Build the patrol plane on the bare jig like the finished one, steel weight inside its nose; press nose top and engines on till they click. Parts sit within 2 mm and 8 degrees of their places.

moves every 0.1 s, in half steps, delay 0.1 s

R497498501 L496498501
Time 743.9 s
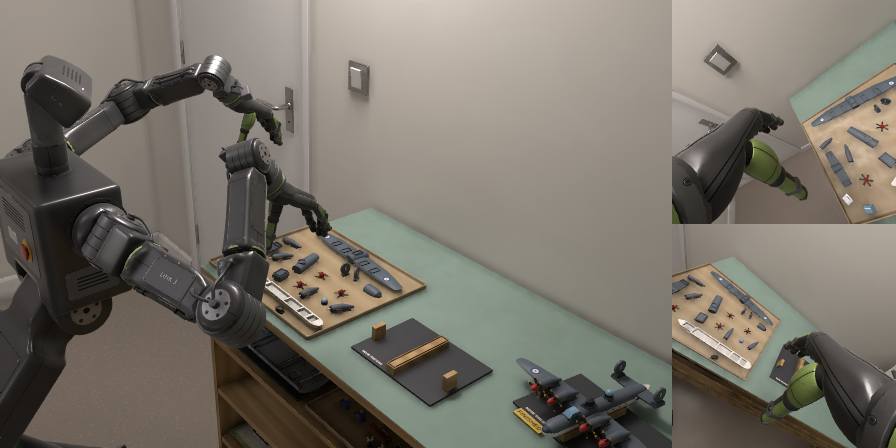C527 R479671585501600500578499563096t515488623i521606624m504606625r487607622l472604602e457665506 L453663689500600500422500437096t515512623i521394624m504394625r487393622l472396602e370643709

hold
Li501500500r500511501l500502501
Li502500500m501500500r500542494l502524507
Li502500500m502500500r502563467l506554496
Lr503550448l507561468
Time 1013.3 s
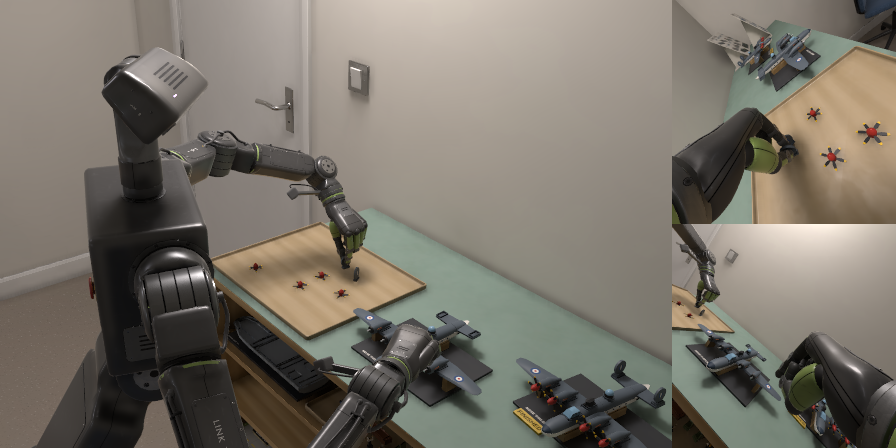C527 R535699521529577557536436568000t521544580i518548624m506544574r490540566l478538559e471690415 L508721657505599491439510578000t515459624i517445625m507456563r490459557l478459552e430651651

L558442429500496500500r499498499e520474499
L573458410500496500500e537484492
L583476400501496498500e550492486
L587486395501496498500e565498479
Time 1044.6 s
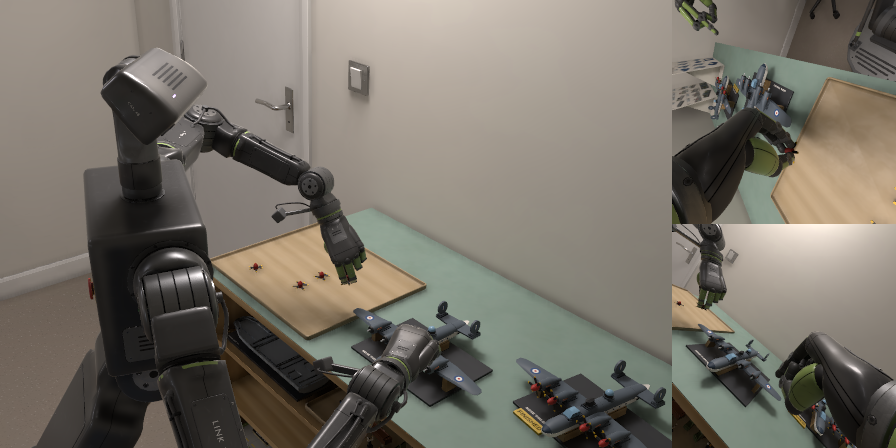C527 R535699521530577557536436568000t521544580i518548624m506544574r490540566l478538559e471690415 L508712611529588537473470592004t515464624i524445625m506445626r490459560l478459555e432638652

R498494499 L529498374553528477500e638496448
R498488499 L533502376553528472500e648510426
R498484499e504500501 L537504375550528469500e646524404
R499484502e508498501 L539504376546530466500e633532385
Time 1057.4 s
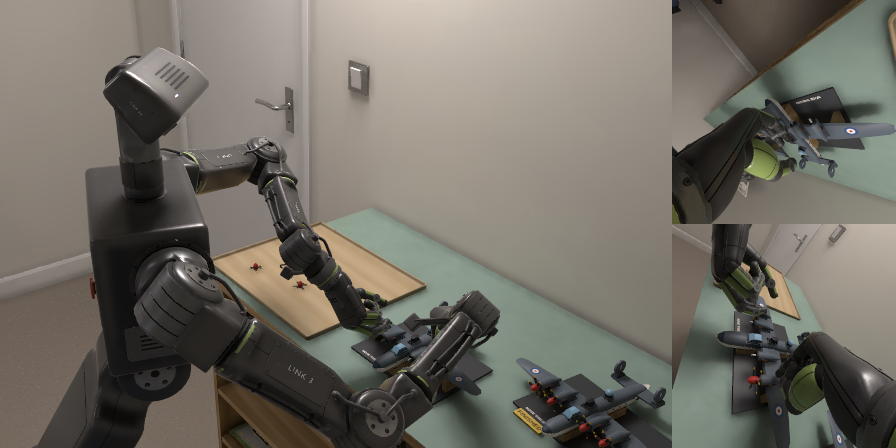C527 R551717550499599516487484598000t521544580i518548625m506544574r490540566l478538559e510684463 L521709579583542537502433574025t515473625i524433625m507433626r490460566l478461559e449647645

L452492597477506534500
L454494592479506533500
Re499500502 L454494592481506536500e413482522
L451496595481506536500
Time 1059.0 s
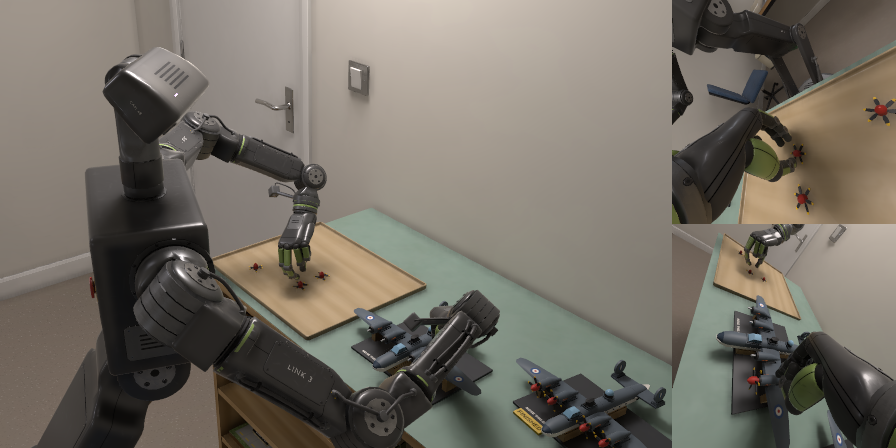C527 R551717550499599516487484598000t521544580i518548625m506544574r490540566l478538559e510684463 L479727645518598490549500587025t515473625i524433625m507433626r490460566l478461559e421644654

hold
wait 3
L499498496
hold
hold
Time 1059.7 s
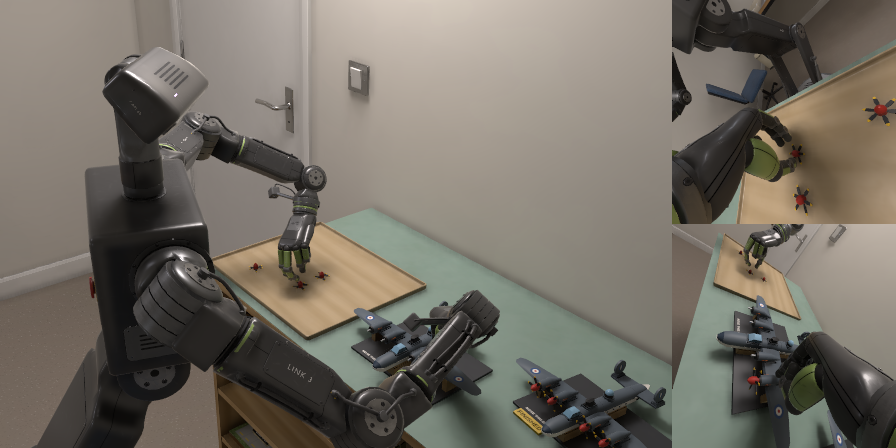C527 R551717550499599515487484598000t521544580i518548625m506544574r490540566l478538559e510684463 L479727645518598490549500587025t515473625i524433625m507433626r490460566l478461559e421644654

hold
hold
L499496497
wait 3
L501500498
L501504496
L504510495
L503516497
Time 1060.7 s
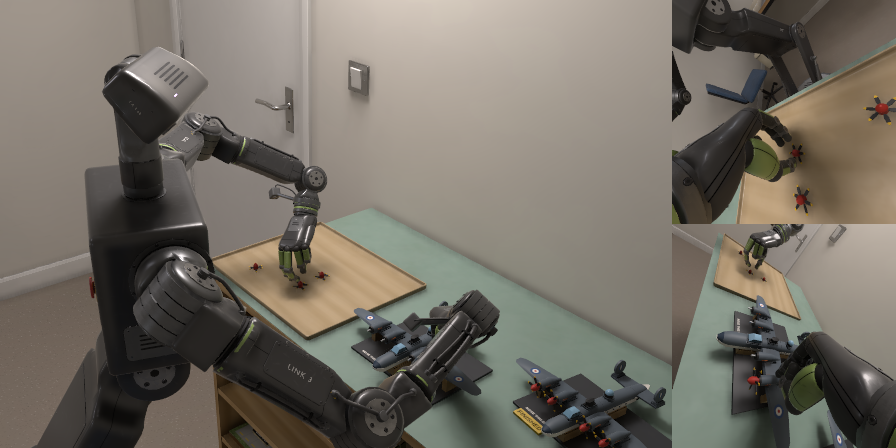C527 R551717550499599516487484598000t521544580i518548625m506544574r490540566l478538559e510684463 L479727644518598490549500587025t515473625i524433625m507433626r490460566l478461559e422645654

L503518497
L501518496
L502512494
L499506496
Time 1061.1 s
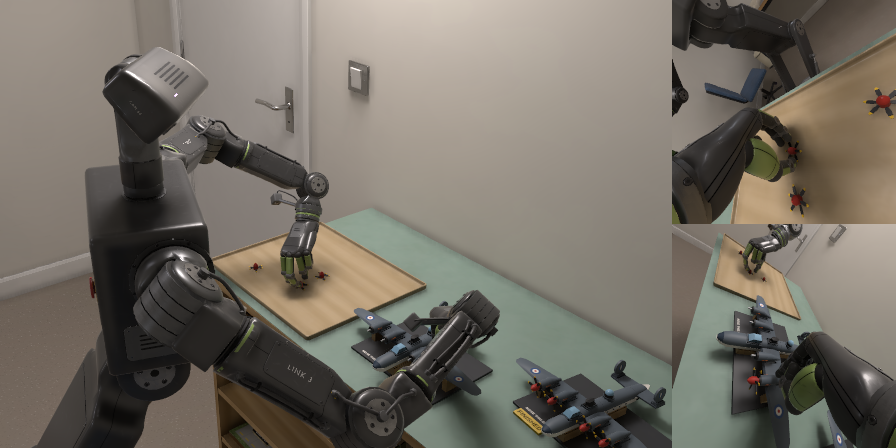C527 R551717550499599515487484598000t521544580i518548625m506544574r490540566l478538559e510684463 L480732644518598490549500587025t515473625i524433625m507433626r490460566l478461559e425647653

L499500497500500500500
hold
hold
Lt500494500i500504500m500506500
hold
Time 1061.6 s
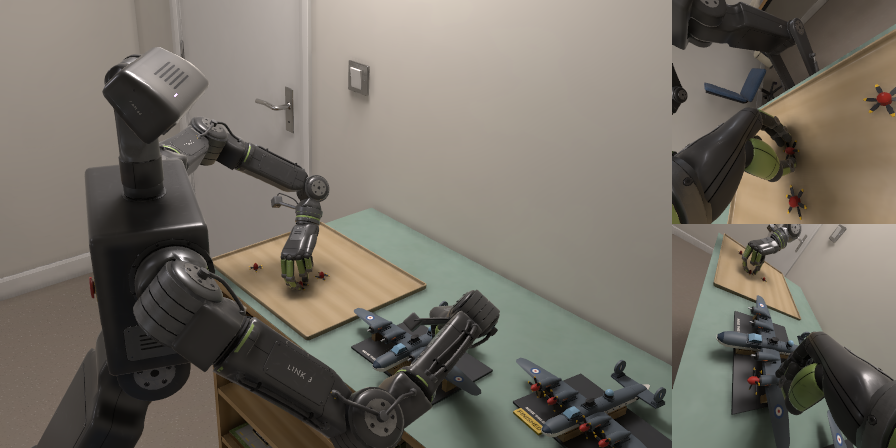C527 R551717550499599516487484598000t521544580i518548625m506544574r490540566l478538559e510684463 L480733644518598490549500587025t515473625i524433625m507433626r490460566l478461559e425647653

Lt500494500i500505500m500506500
Lt500494499i500505500m500506499
Lt500495500i500505500m500506500
Lt500499500i500505500m500506500
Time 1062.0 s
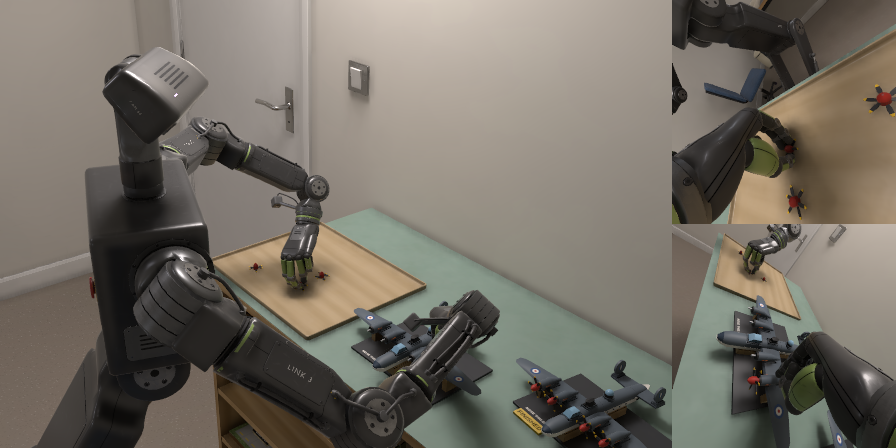C527 R551717550499599515487484598000t521544580i518548625m506544574r490540566l478538559e510684463 L480733644518598490549500587011t515466625i524439625m507441625r490460566l478461559e425647653

Lt500501500i500505500m500499500
Li500505500
Li500506500
Lt501497499i500501499m500501499
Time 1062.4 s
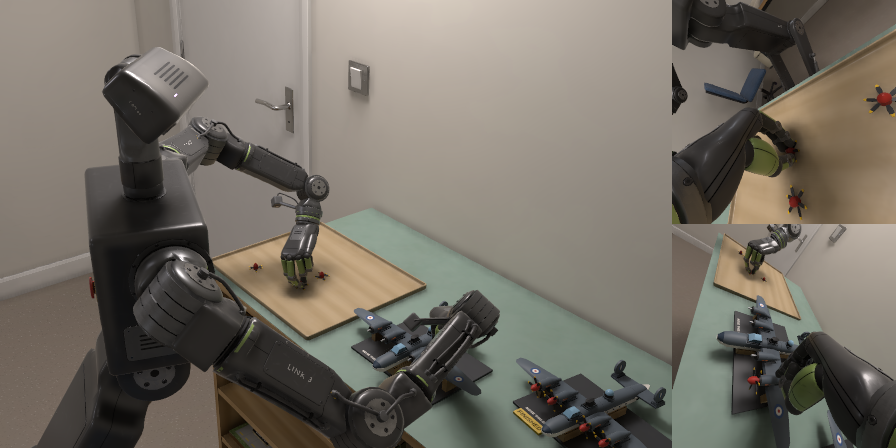C527 R551717550499599516487484598000t521544580i518548625m506544574r490540566l478538559e510684463 L480733644518598490549500587008t514466625i524445626m507442625r490460566l478461559e425647653

Lt501492498i499501499m499504499r500499499l500500499
Li499500499r500500497l501500497
Lt501495499i499502499
Lr500500497
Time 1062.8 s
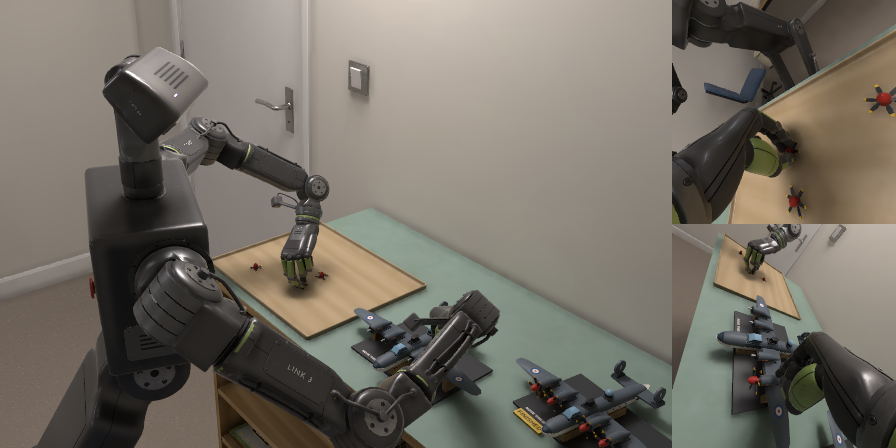C527 R551717550499599515487484598000t521544580i518548625m506544574r490540566l478538559e510684463 L480733644518598490549500587004t514463624i524444626m506445625r490460564l479461558e425647653

Ll500499498
hold
Lr500499499
hold
L499496497
L499492497
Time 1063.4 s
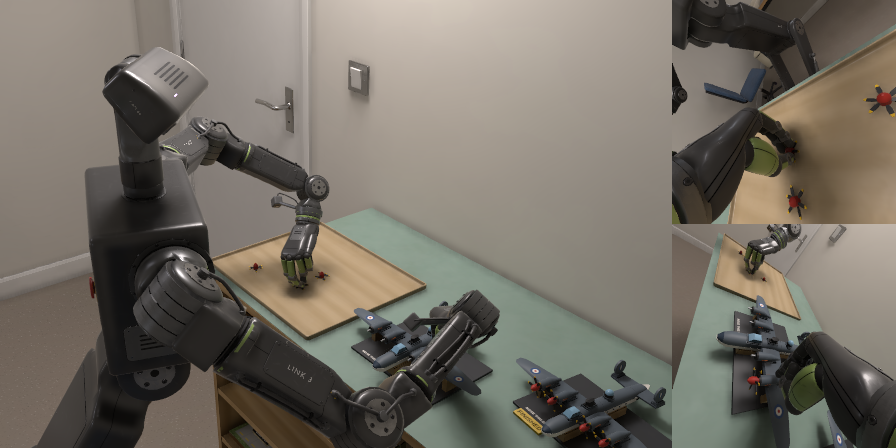C527 R551717550499599516487484598000t521544580i518548625m506544574r490540566l478538559e510684463 L480733644518598490549500587004t514464624i524444625m506445624r491459561l479460555e425647653

L501490498
L501490498
hold
hold
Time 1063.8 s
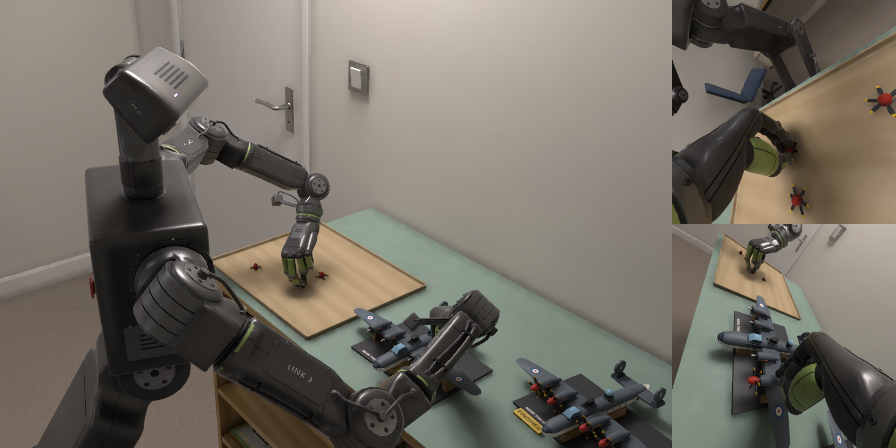C527 R551717550499599515487484598000t521544580i518548625m506544574r490540566l478538559e510684463 L480731644518598490549500587004t514464624i524444625m506445624r491459561l479460555e425647653

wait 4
L497488497
L499478497
L503462491501500496500
L511448481503500492500
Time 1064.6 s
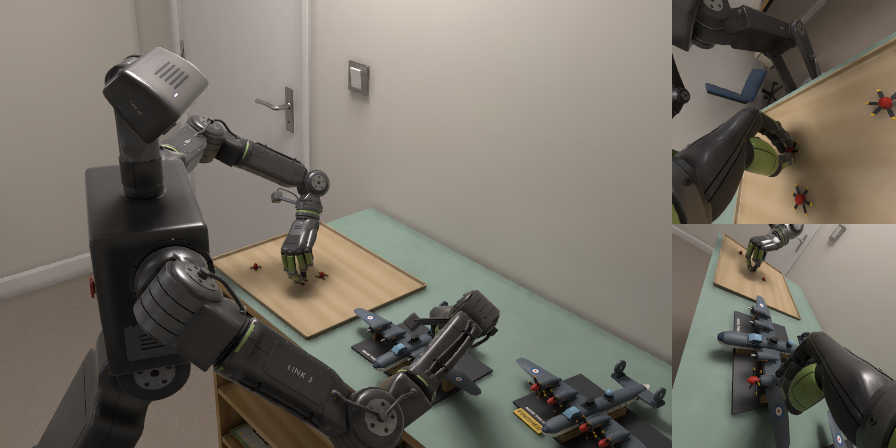C527 R551717550499599515487484598000t521544580i518548625m506544574r490540566l478538559e510684463 L480729644518598490549500587004t514464624i524444625m506445624r491459561l479460555e424646653

L526436465509498486500
L539432444516498480500e477470504
L553440419521498471500e484472503
L563456402526496465500e497482501
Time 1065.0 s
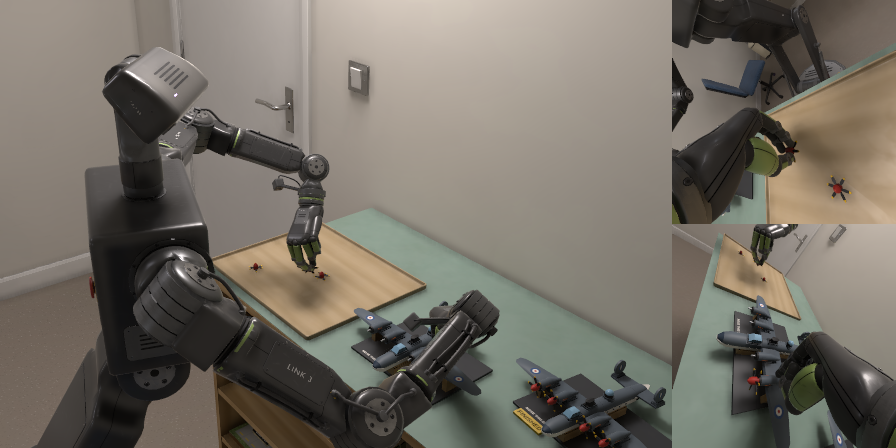C527 R551717550499599515487484598000t521544580i518548625m506544574r490540566l478538559e510684463 L487715635530595499547486587004t514464624i524444625m506445624r491459561l479460555e418641654

L566476394528496459500e513490498
L566490390528498457500e537496497
L559500392528498459500e556496493
L555502395525498460500
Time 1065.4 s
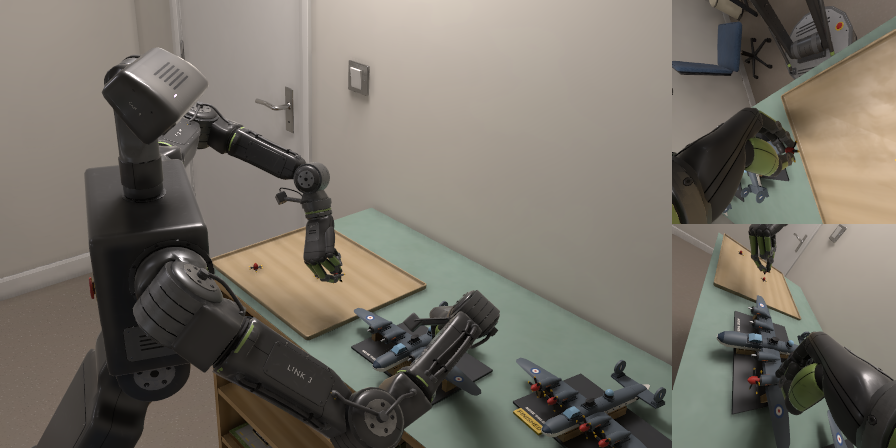C527 R551717550499599516487484598000t521544580i518548625m506544574r490540566l478538559e510684463 L502711614556581518536456582004t514464624i524444625m506445624r491459561l479460555e421638654

L550502397525498460500
L546504397524498462500
L545506395527498461500
L547508389528496459500
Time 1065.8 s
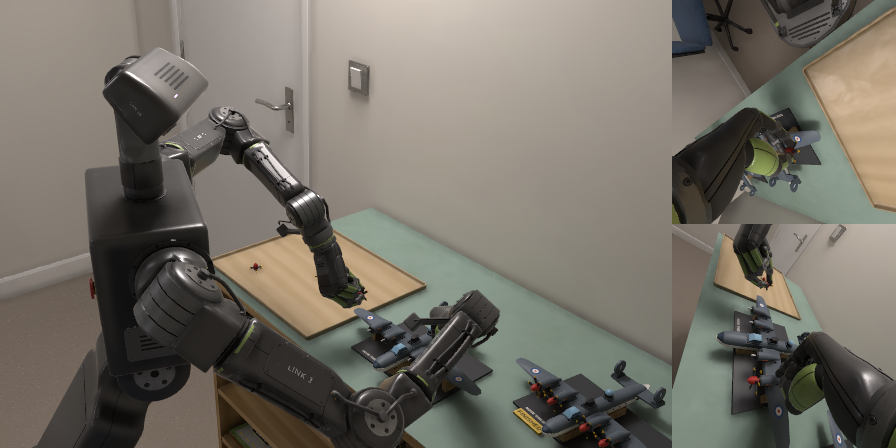C527 R551717550499599515487485598000t521544580i518548625m506544574r490540566l478538559e510684463 L515711590577554534516431571004t514464624i524444625m506445624r491459561l479460555e444642647

L546508385528496457500
L544506384529496455500
L540506385529496455500
L532508388528496457500e594566366
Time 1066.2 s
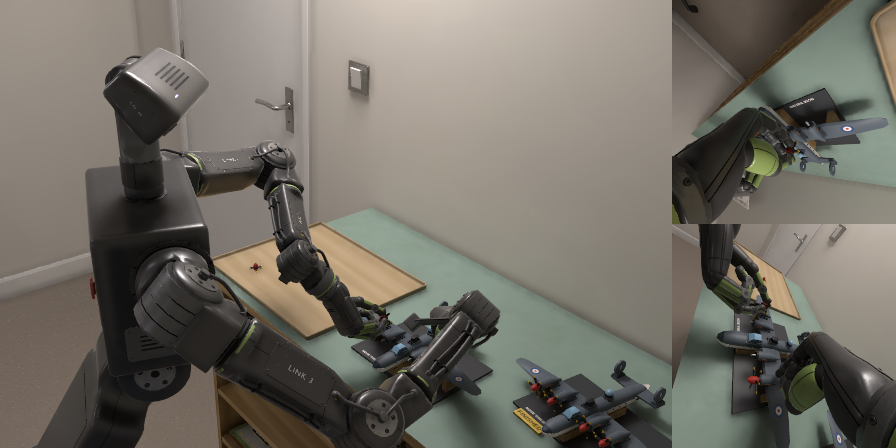C527 R551717550499599515487484598000t521544580i518548625m506544574r490540566l478538559e510684463 L525711566588519544490418556004t514464624i524444625m506445624r491459561l479460555e469658626

L525510401526498463500
L518512421521498471500
R494496504 L510522448513498481500
R489492513 L507530475508500490500
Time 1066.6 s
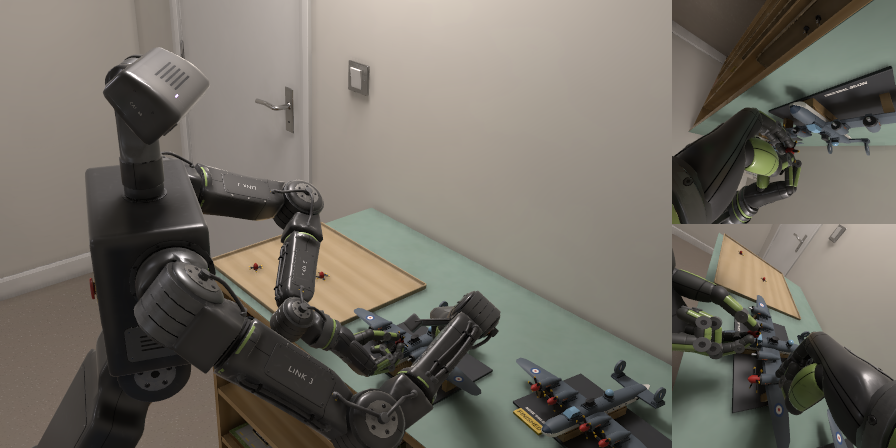C527 R551717550499599516487484598000t521544580i518548625m506544574r490540566l478538559e510684463 L529713549588494547471415543004t514464624i524444625m506445624r491459561l479460555e480668604

R480490525500498500500 L504538495504500495500
R469492538 L505538504e484536498
R467494539 L504532506e481536506
R475498529 L502520507t503497499i499504499
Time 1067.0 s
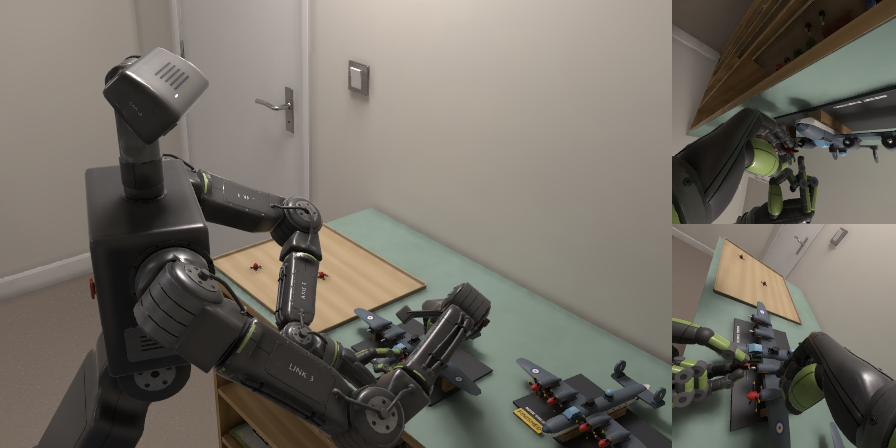C527 R546716556498599516486484598000t521544580i518548625m506544574r490540566l478538559e510685466 L531721549588491548469415541004t514464624i524444625m506445624r491459561l479460555e477675602

R486500516 L499510504
hold
L500500500
hold
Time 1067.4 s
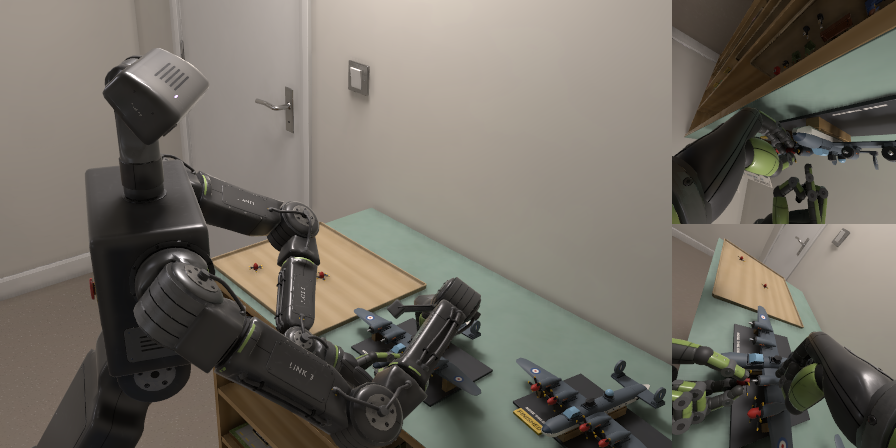C527 R545716559499599516486484598000t521544580i518548625m506544574r490540566l478538559e510685467 L531723549588491547469415541004t515464624i524444626m506446624r491459561l479460555e477676602

hold
hold
Lt500496499
L496496501
hold
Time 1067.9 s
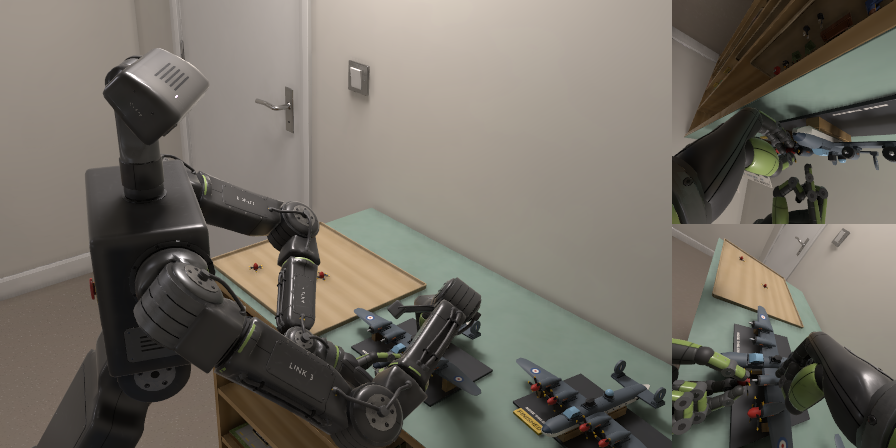C527 R545716558498599516486484598000t521544580i518548625m506544574r490540566l478538559e510685467 L531722549588491547469415542004t514464624i524444626m506446624r491459561l479460555e477676602

L497498503
hold
hold
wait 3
R496504499500502500500 L499500502
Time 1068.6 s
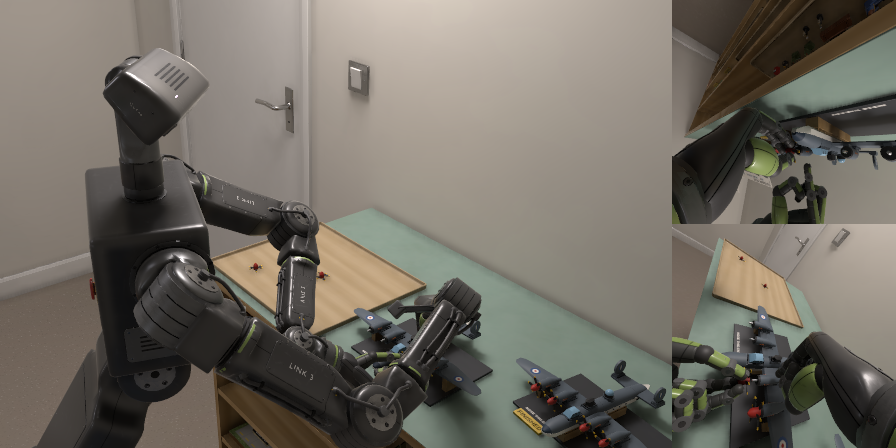C527 R545716558498599516486484598000t521544580i518548625m506544574r490540566l478538559e510685467 L531722549588491547469415542004t514464624i524444626m506446624r491459561l479460555e477676603

R496512499 L501500503
R496514499 L502500505
R497514501 L502500505
R497516501 L504500506498502499500
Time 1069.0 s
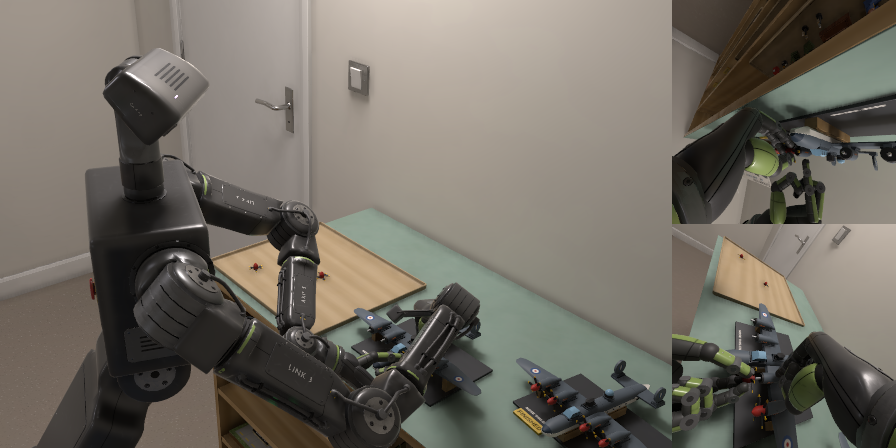C527 R545719558499599516487484598000t521544580i518548625m506544574r490540566l478538559e509687467 L532723550588491547469415542004t514464624i524444626m506446624r491459561l479460555e477676603

R497520501 L504498506
R497526497 L502498505500500500500
R497532497i499502501 L503498503
R498534495i499503501 L505498504
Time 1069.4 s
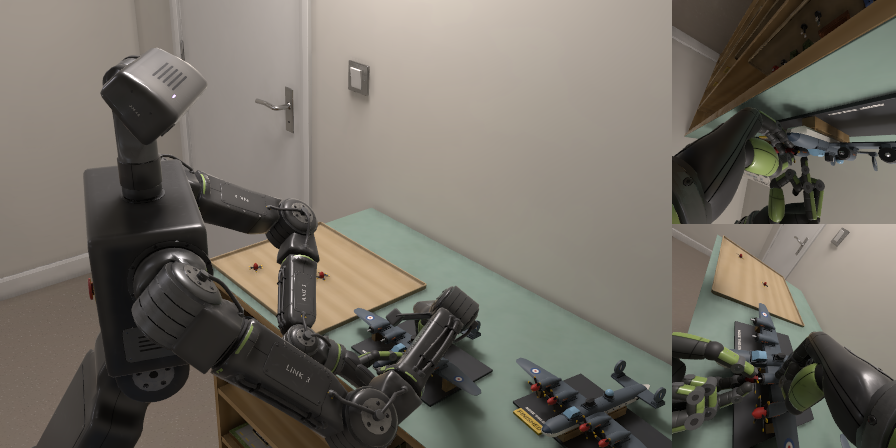C527 R544719559499598518487482598000t521544580i518545624m506544574r490540566l478538559e509687467 L532723551588491547469415542004t514464624i524444626m506446624r491459561l479460555e476675604

Ri499504501 L507498505
Ri499505502 L506498506
L508496507
R498534495 L511496510
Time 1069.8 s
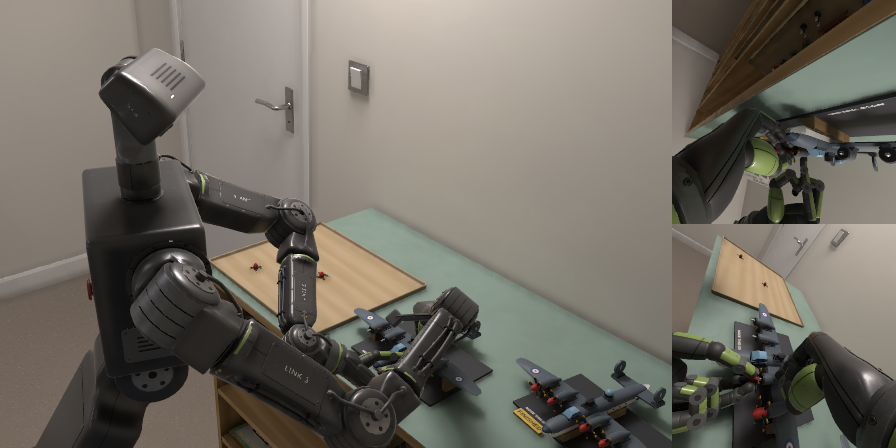C527 R544720559499598518487482598000t521544580i518545624m506544574r490540566l478538559e508687468 L533723551588491547469415542004t514464624i524444626m506446624r491459561l479460555e476675604

R498536495 L517498512
R498538495 L518498515
R498540495i499505502 L521496518
R498542495i499506502 L523496519
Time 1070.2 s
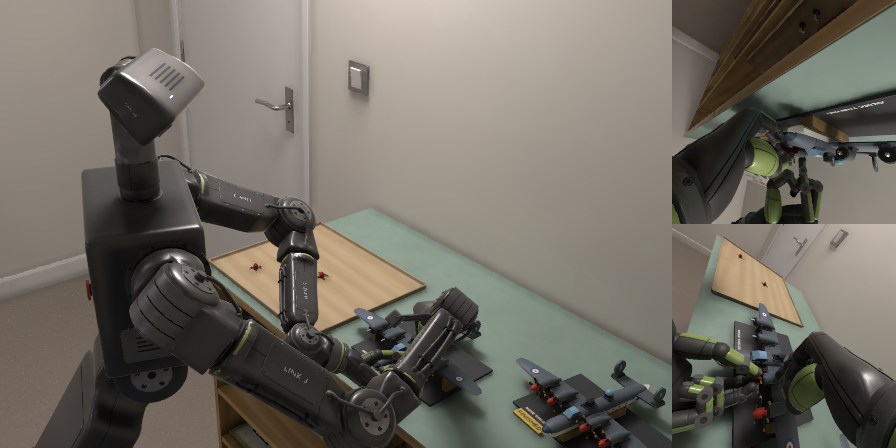C527 R545720559500598518487482597000t521544580i518546624m506544574r490540566l478538559e508687468 L534723552588492546470415543004t514464624i523445625m506446624r491459561l479460555e476674605

R498544495i499507502 L526496522
L526496522i500502499
hold
R499538497i499505501 L516496514
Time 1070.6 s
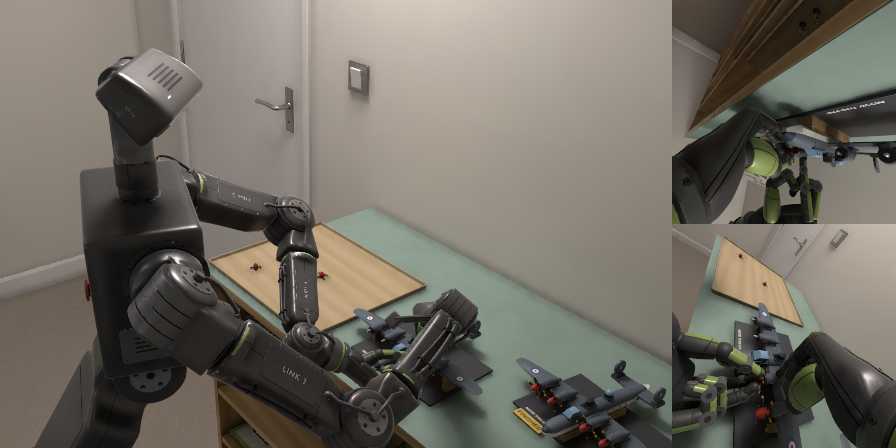C527 R544720559500598518487482597000t521544580i517548624m506544574r490540566l478538559e508687468 L534723552588492546470415543004t513464624i524445625m506446624r491459561l479460555e476674606

R499534496 L507496509
R499530496i499506502 L503498503
R498524495 L498498499
R498516493 L498498499
